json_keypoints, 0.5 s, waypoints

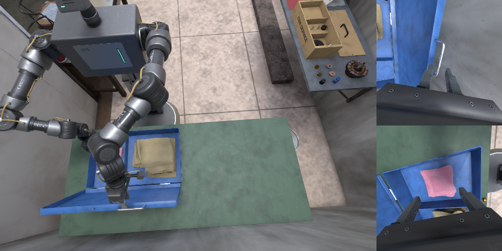R 448 -215 191, 20 0 -98, -98 1 -20, 94. L 777 98 528, 56 -2 -83, 83 -2 56, 30. Base. Camera 765 371 1333, -34 0 -94, 7 100 -3
{"right": {"points": [424.2, -215.4, 309.0, 504.0, -216.1, 202.7, 391.9, -214.8, 180.1]}, "left": {"points": [709.3, 99.9, 627.2, 797.5, 97.1, 542.2, 756.1, 98.1, 513.9]}, "base": [0.0, 0.0, 0.000]}

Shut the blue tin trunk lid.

{"right": {"points": [424.0, -215.2, 309.1, 503.8, -215.9, 202.8, 391.8, -214.7, 180.2]}, "left": {"points": [741.5, 100.0, 581.9, 830.2, 97.5, 497.3, 788.9, 98.4, 468.8]}, "base": [-0.2, 0.0, 0.000]}
